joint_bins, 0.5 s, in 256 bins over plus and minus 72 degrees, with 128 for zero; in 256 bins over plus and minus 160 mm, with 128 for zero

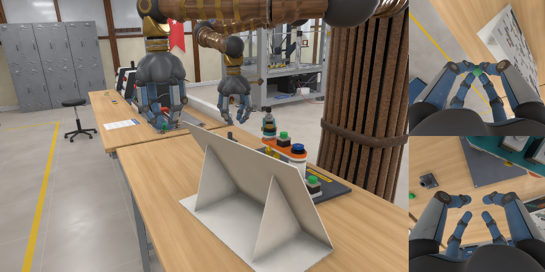R joints 34 84 -105 127 76 -81 57, 486 -42 174, 1 1 -100, 79 61 1, 43, tips 0 -31 178, 31 1 178, 0 31 179, -31 0 179. L joints 40 85 -85 79 84 -93 62, 806 271 288, 1 0 -100, -92 -39 -1, 19, tips 0 20 179, 18 -1 180, 0 -19 179, -21 -1 180. Torso joints 407. Base. Camera 890 993 491, -24 -91 -33, -96 27 -6

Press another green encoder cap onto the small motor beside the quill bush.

155 129 115 132 120 137 109 56 128 128 128 128 128 128 128 128 128 128 128 128 136 128 129 164 131 124 156 6 128 128 128 128 128 128 127 127 129 129 129 127 128 128 128 128
